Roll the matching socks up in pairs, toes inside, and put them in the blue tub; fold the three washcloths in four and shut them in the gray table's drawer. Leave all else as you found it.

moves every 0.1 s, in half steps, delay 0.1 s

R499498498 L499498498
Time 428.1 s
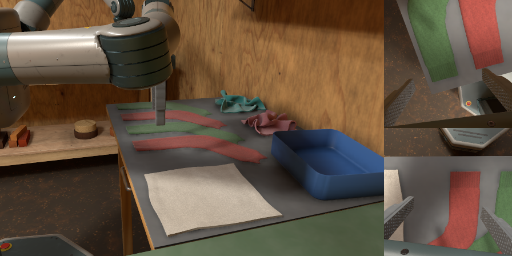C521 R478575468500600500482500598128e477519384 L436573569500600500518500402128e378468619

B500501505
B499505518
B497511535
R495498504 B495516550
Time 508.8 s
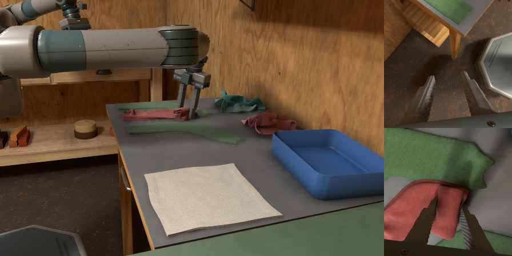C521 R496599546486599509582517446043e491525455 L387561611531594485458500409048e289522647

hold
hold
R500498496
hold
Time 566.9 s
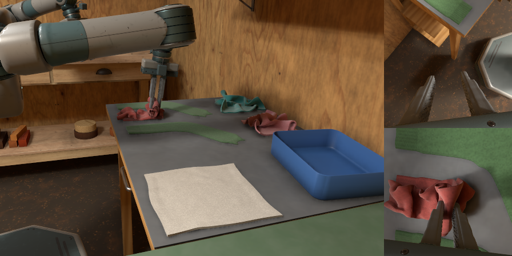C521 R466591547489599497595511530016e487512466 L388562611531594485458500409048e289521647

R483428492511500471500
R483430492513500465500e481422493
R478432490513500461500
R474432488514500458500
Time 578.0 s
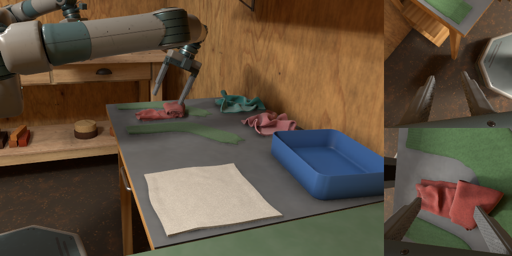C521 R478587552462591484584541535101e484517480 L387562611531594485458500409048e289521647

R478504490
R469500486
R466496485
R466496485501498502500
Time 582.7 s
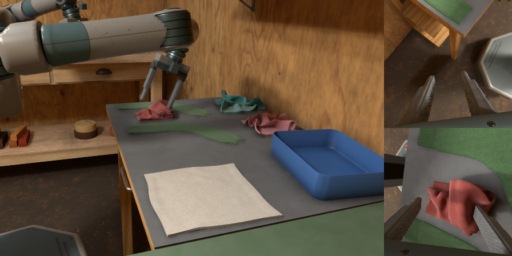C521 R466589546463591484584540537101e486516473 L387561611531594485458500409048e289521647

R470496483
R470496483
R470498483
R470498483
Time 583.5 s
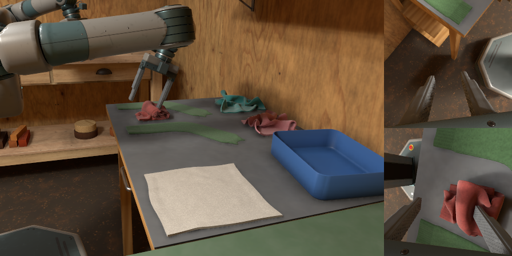C521 R456589542464592483583540538101e487514469 L387562611531594485458500409048e289521647

hold
hold
R498498496
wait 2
R490496493
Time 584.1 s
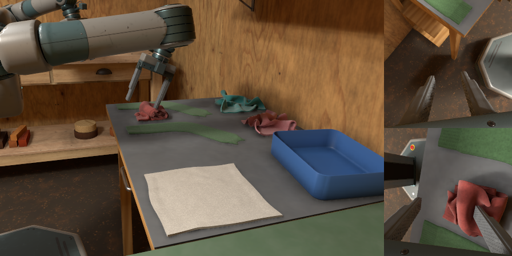C521 R455589541463591483583540538101e487514468 L387561611531594485458500409048e289521647

R482496489
R474496486
R471496485
R471496485
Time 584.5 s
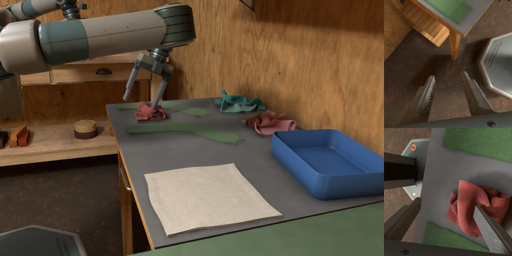C521 R452588539463592483583540538101e488513467 L387561611531594485458500409048e289521647

R471496485
R471498485
R471498485
R471498485
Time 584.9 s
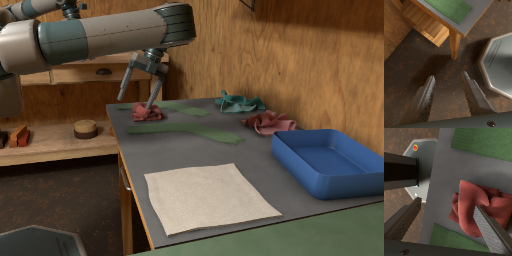C521 R447588537463592483583540538101e488513466 L387561611531594485458500409048e289521647

R471498485
R470498483
R473498484
R473498484
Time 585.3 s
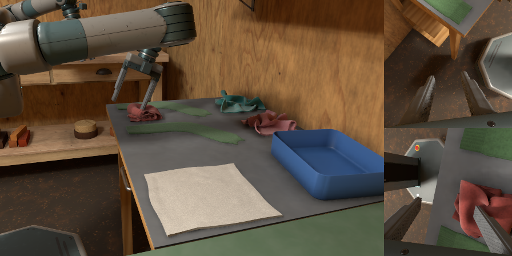C521 R442588535463592483583540538101e488513465 L387561611531594485458500409048e289521647

R474498486
R479500488
hold
hold
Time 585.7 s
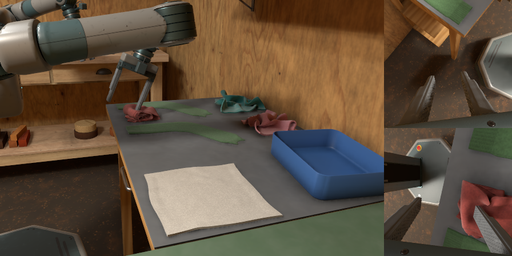C521 R439588533463592483583540538101e488512464 L387561611531594485458500409048e289521647

hold
hold
R511482504504498494496e495476503
R526470508508494485500e492462502
R542474516511492477500
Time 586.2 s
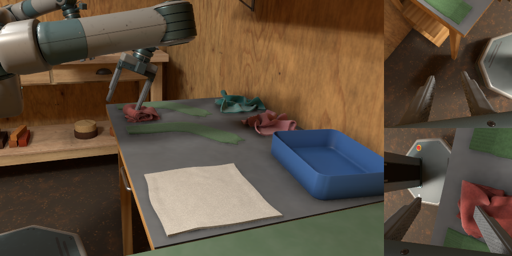C521 R441586534466593484584537539097e487510464 L388562611531594485458500409048e289521647

R552492518514492474508
R556514520514492474500
R554526521514492474500
R540534515511494477500
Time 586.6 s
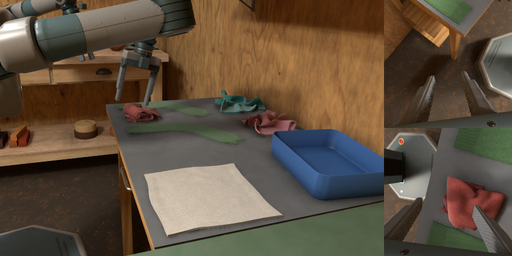C521 R449587538481598490586522546097e487506464 L387561611531594485458500409048e289521647

R523536507509496482500
R509538500508498488500
R502538499505500491500
R501532497503500492500
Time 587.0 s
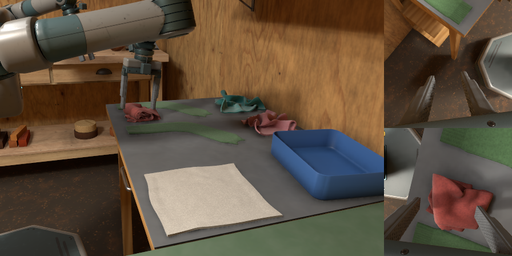C521 R452593539489599494587512548105e487508464 L387561611531594485458500409048e289521647

R499524498504500494489
R499514498503500497500
R499506498501500502491
hold
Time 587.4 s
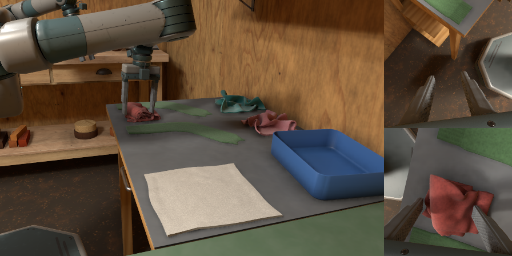C521 R452597539491600495587510548084e487509464 L387561611531594485458500409048e289521647

R499500498497500503492
R499500498497500503500
R499500498496500506490
hold
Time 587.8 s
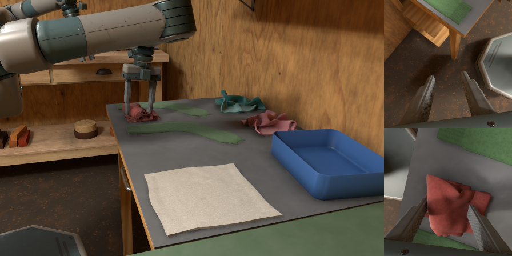C521 R452597539489599494587512548066e487510465 L387561611531594485458500409048e289521647

R501500497498498505491
R501502497498498505500
R501502497498500505492
R501500497497500503500
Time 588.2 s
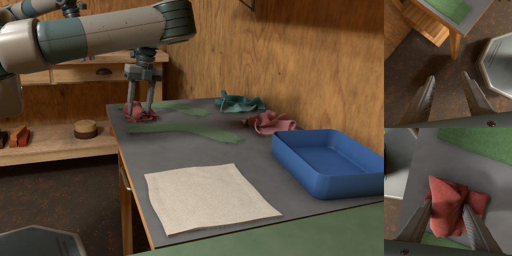C521 R453597539486599493586516548050e488511465 L387561611531594485458500409048e289521647

R501500497497500503490
R502500499497498503500
R502500499498500505492
R503500501498500505500
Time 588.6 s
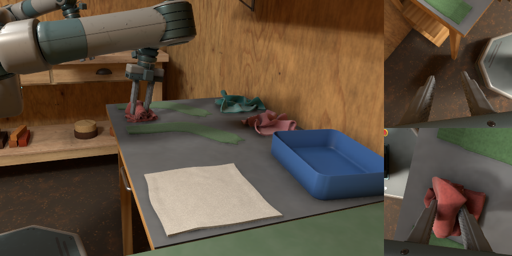C521 R453597539484598491586518548032e488512466 L387561611531594485458500409048e289521647

R503500501498500505490
R504500500497498503500
R504500500497498503490
R504500500497498503500
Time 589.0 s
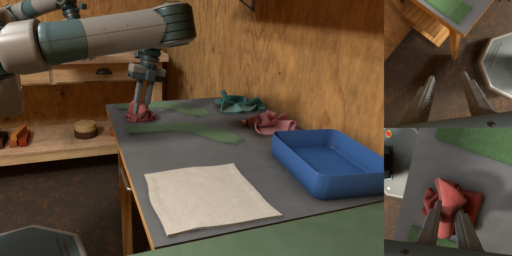C521 R454597540482598489585521548018e488513466 L387561611531594485458500409048e289521647

R504500500498500505500
hold
hold
hold
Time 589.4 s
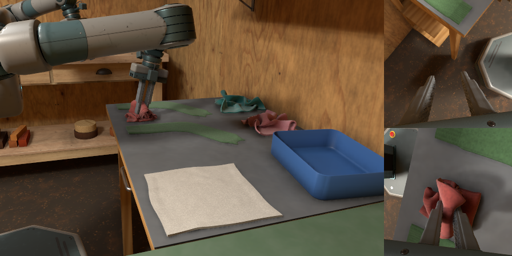C521 R454597540479597488584524548018e488514466 L387561611531594485458500409048e289521647

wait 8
R499496498501500497500
R502478499505502491500e496470495
R504458500509506482500e493452490
R504442500512508474500e491438485
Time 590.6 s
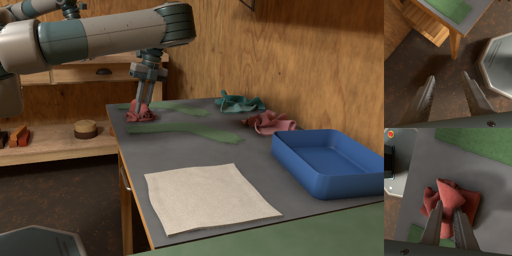C521 R455595540483598491586519548018e487510466 L388562611531594485458499409048e289521647

R504436498515508471500e489436481
R502438499517508470500e485432483
R502440499516506468500e483436488
R499442498516506468506e481434491
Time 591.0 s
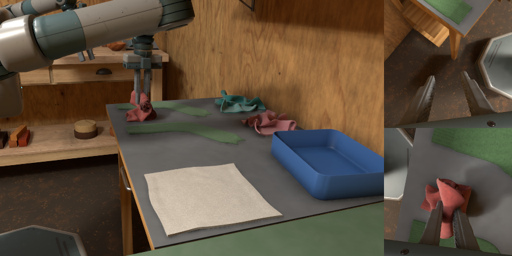C521 R455585540499600500589501545018e485499463 L387561611531594485458500409048e289521647

R497444497517504466500
R494444496517504466500
R491446495516504464500
R489448494516506464500
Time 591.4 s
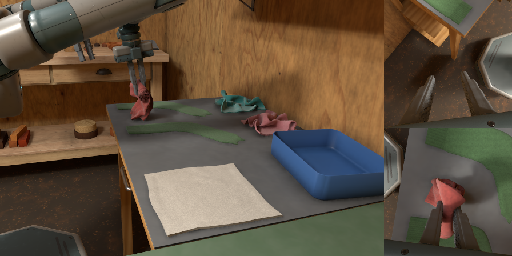C521 R455576540519598509589479542018e481489462 L387561611531594485458500409048e289521647

R486452493515506466500
R489464494511504477500
hold
hold
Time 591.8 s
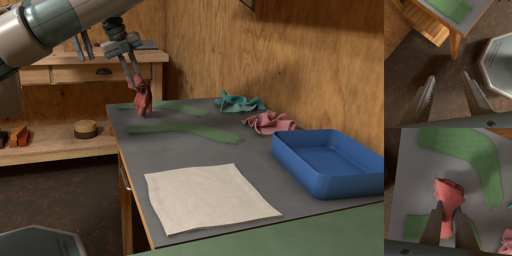C521 R453570540533593515585464537018e477481464 L387561611531594485458500409048e289521647

R501498497501500497500
hold
hold
hold
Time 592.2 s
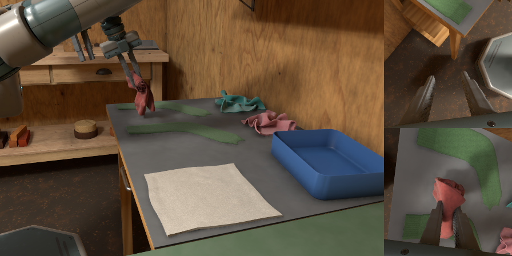C521 R453570540534593515585463537018e477481464 L387562611531594485458500409048e289521647

hold
hold
hold
hold
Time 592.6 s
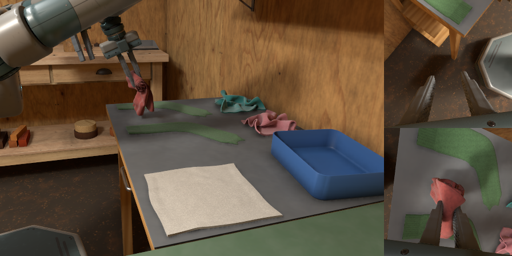C521 R453570540534593515585463537018e477481464 L387561611531594485458500409048e289521647

hold
hold
hold
hold
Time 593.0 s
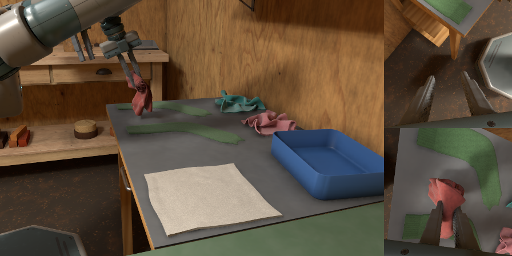C521 R453570540534593515585463537018e477481464 L387561611531594485458500409048e289521647

hold
hold
hold
hold
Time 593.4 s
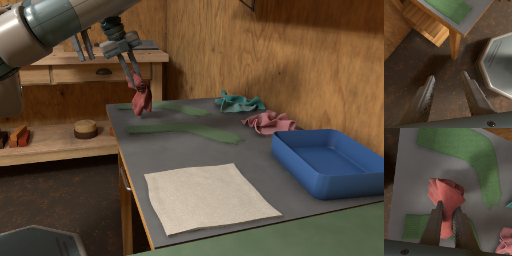C521 R453570540534593515585463537018e477481464 L387561611531594485458500409048e289521647

hold
hold
R504518500504502489500
R507536501509504481500
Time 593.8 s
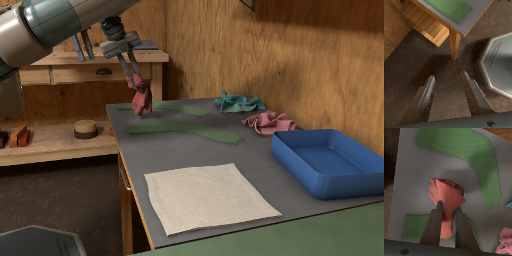C521 R453570540535592515585462537018e477481464 L387561611531594485458500409048e289521647

R511550504512506473500e493516556
R514550507513506470500e492520563
R522548510513504470500e492524563
R529544511513504472500e496532557
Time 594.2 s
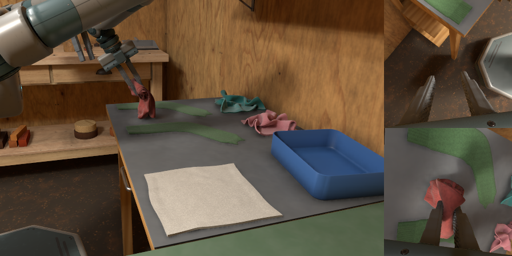C521 R456579541549585519579447532018e476484474 L387562611531594485458500409048e289521647

R539542513513502472500e499536549
R544540515513502472500
R550536517512502473500
R548532518512502473500
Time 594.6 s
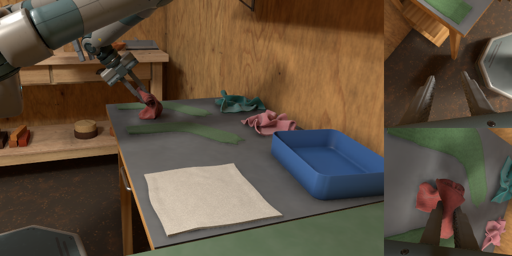C521 R462586544562575524570434527018e476490481 L387562611531594485458500409048e290521647

R544528515510502473500
R536528512509502476500
R531524510510502478500
R528524509508502479500
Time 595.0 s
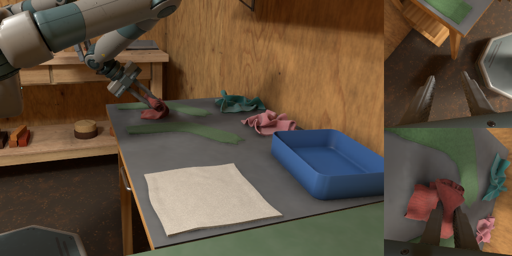C521 R469591546572565527561424523018e476497488 L387561611531594485458500409048e290521647

R528520509508502479500
R526518508507502481500
R516510506507500486500
hold
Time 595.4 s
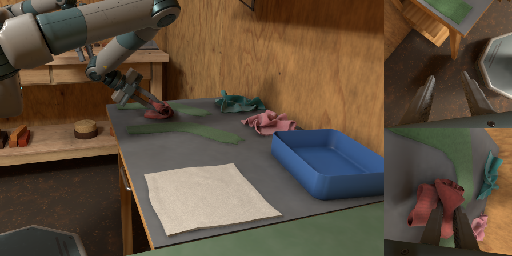C521 R474594548578556528552417519018e475503492 L387562611531594485458500409048e290521647

hold
hold
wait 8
R496494495499500503511e497488499
R493488494498500505525
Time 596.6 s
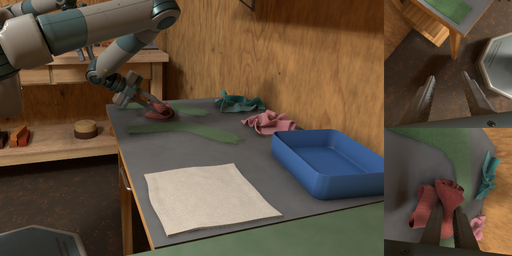C521 R474594548579555529551416518018e475503493 L387561611531594485458500409048e290521647

R490482493498500505500
R488484492497500508512
R486484493495502513500
R485488492492502521512
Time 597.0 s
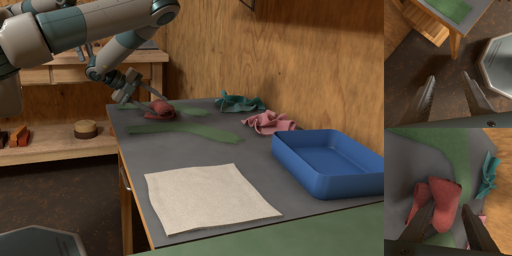C521 R472592548577558528554418520054e475499491 L387561611531594485458500409048e289521647

R482488491489502529500
R480490490486502537511
R477490489486502542500
R475490489487502543509e516472435
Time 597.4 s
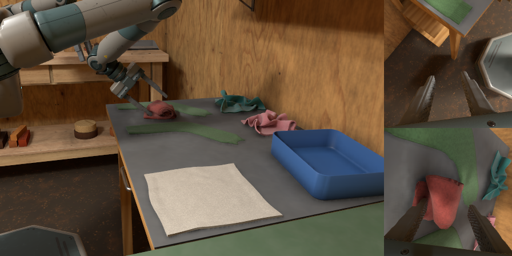C521 R470590546567571523567430524077e477495482 L387561611531594485458500409048e289521647

R478492490487502543500
R481490493487502543500
R486492493485500544500
R489492496485500544504
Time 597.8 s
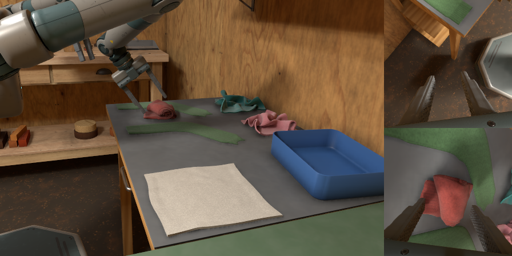C521 R466589545548587516582450528086e480492473 L387561611531594485458500409048e289521647

R492494497487500543500
R495492498487502543500
R495492498487502543500
R497490497487502543504e514526483
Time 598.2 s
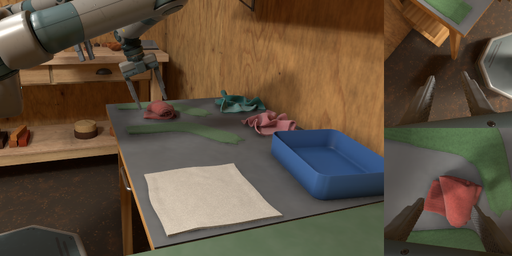C521 R465588545525597508592474530090e483495466 L387561611531594485458500409048e289521647

R497492499487500543500
R499492498487500543500
R500490500487500543500
R500488500487500543504
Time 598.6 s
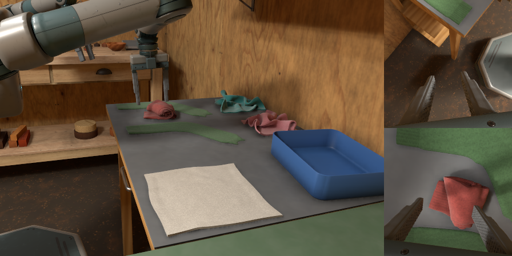C521 R465587545500600500595500531094e485500465 L387561611531594485458500409048e289521647

R502486499486500542500
R504486498486498542500
R508484498486496542500
R510484498487494539500
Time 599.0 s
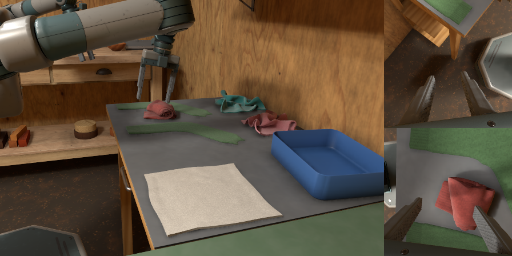C521 R465585545476597492592525530098e486507467 L387561611531594485458500409048e289521647

R508488498491494528500
R504492498494496516503
hold
hold
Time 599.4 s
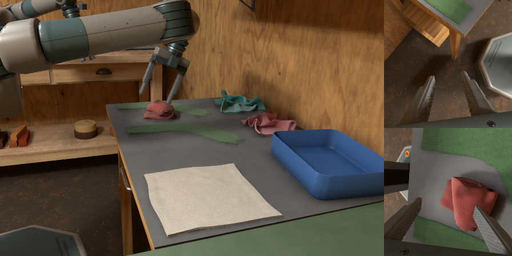C521 R467583546461591486586541531101e486512470 L388562611531594485458500409048e289521647

hold
hold
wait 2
R508510498
R514520498
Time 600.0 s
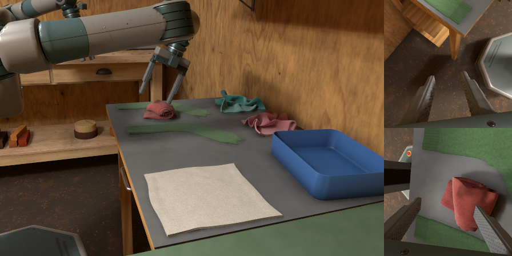C521 R467584546462591486586541531101e486512470 L387561611531594485458500409048e289521647

R516524497500498500500
R509518496
R497510493
R485502492502498499500
